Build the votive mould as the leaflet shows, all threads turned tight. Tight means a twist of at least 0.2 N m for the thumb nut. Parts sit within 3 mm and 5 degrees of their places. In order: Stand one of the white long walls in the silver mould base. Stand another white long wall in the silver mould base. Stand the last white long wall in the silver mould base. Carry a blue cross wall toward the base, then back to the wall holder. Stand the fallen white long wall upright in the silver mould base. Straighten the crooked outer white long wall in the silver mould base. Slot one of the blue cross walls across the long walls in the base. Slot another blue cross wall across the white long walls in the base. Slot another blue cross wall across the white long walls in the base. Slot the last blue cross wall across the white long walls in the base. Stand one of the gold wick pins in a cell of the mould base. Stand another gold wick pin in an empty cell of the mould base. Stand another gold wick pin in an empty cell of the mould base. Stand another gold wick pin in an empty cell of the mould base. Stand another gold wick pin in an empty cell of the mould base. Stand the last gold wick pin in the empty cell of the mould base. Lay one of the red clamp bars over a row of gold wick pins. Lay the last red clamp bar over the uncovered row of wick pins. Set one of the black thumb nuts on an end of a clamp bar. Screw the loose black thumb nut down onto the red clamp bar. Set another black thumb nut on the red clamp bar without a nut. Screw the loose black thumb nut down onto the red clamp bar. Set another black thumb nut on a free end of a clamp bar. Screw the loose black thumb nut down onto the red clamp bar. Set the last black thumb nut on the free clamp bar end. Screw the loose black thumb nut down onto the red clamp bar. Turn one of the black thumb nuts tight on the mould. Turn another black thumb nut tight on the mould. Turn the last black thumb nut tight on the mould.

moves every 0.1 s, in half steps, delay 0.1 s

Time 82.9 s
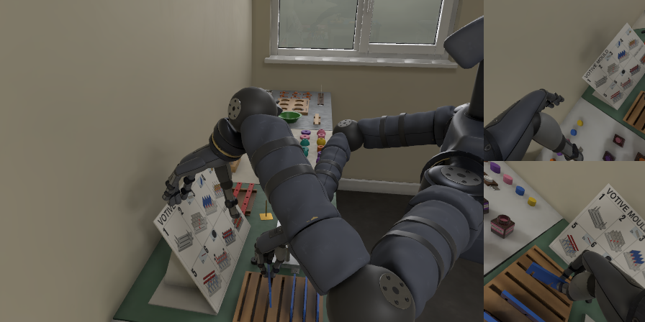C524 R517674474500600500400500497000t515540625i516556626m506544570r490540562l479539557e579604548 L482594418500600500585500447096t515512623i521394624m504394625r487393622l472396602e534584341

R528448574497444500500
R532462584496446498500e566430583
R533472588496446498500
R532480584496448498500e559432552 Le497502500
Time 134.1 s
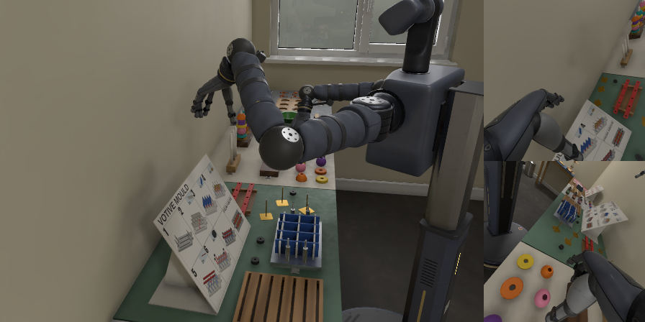C524 R556667663500600500473500404071t515488623i515605624m506543574r490540565l479539559e636611677 L482594533500600500580500439096t515512623i521394624m504394625r487393622l472396602e525584452

B500500578
B500500575
B500500570
B500500566
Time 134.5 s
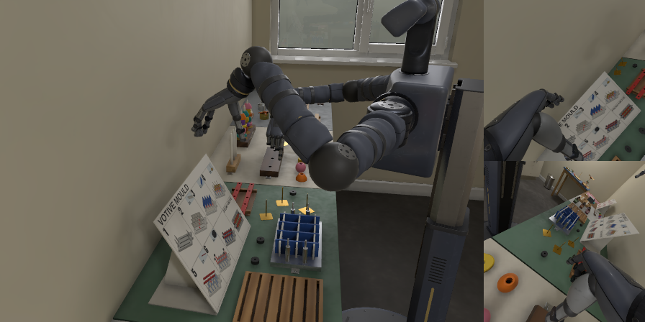C524 R532667643500600500495500400071t515488623i515605624m506543574r490540565l479539559e607611674 L488594500500600500591500459096t515512623i521394624m504394625r487393622l472396602e548584431

L500498503 B500500560
R501500501 B500500554
B500500548
B500500541
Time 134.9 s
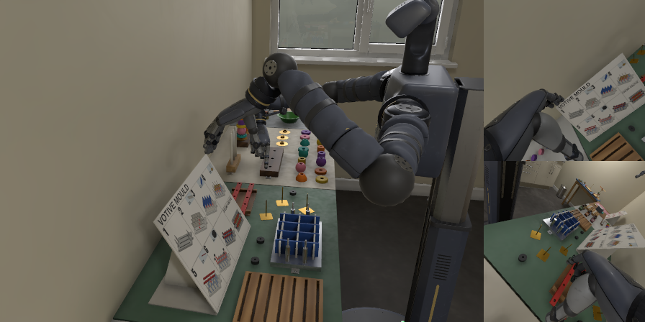C524 R517667625500600500511500401071t515488623i515605624m506543574r490540565l479539559e586611668 L497594477500600500597500474096t515512623i521394624m504394625r487393622l472396602e568584419

R501500501 L501500501 B500500534
L500500503 B500500527
R503500503 B500500520
R501500501500502500500 B500499512
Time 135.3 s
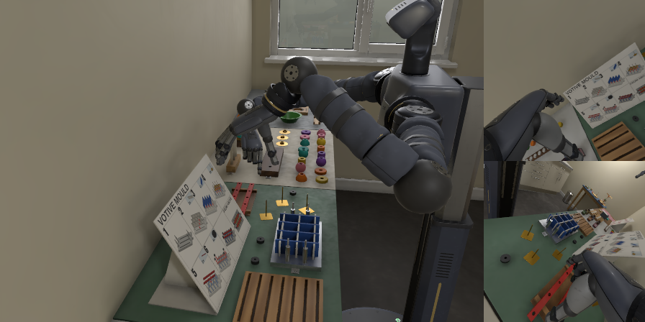C524 R511667615500600500520500402071t515488623i515605624m506543574r490540565l479539559e575611664 L503594466500600500598500483096t515512623i521394624m504394625r487393622l472396602e579584414

R500500503 L500500503500502500500
hold
hold
hold
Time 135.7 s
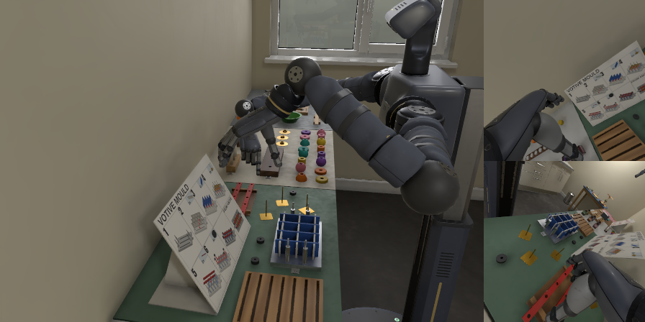C524 R510667615500600500520500402071t515488623i515605624m506543574r490540565l479539559e575611664 L504594465500600500598500482096t515512623i521394624m504394625r487393622l472396602e580584413

hold
B500500500
hold
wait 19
R492500497499508499500t500506502i500498501
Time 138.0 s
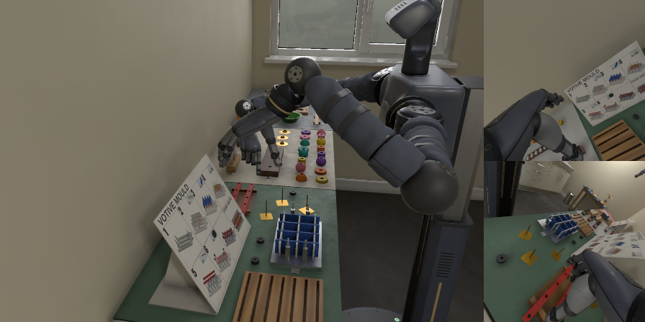C524 R510667615500600500520500402071t515488623i515605624m506543574r490540565l479539559e575611664 L504594465500600500598500482096t515512623i521394624m504394625r487393622l472396602e580584413

R479502489497518497500t500515501i500489501
R463506479496536496500t500516498i500488501
R445508471495550494500t500512496i500488498
R433510466493562493500t500508491i500488488
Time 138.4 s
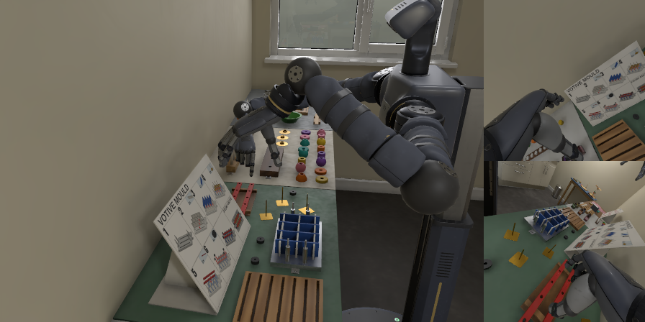C524 R503668611503600497496497400047t516505622i515592625m506543574r490540565l479539559e572613661 L504594465500600500598500482096t515512623i521394624m504394625r487393622l472396602e580584413

R426512462493568493500t500511485i500486483
R426512462493572493500t501511487i501489486e481504479
R426512462493572493500t501511491i501490493e477498477
R426512462493572493500t501510497i501490499
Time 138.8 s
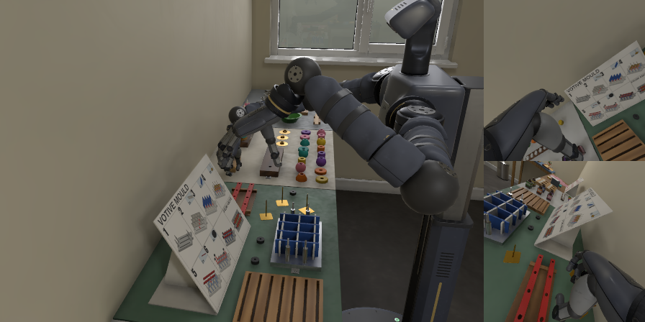C524 R487671603507599489447495415026t517518608i516575608m506543574r490540565l479539559e567614656 L504594465500600500598500482096t515512623i521394624m504394625r487393622l472396602e580584413

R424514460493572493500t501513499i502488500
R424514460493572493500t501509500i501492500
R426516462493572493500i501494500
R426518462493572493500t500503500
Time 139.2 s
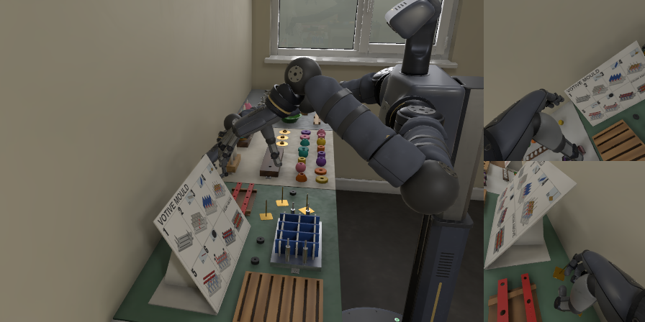C524 R471674594506598481412496453009t518530607i518564608m506543574r490540565l479539559e561614647 L504594465500600500598500482096t515512623i521394624m504394625r487393622l472396602e580584413

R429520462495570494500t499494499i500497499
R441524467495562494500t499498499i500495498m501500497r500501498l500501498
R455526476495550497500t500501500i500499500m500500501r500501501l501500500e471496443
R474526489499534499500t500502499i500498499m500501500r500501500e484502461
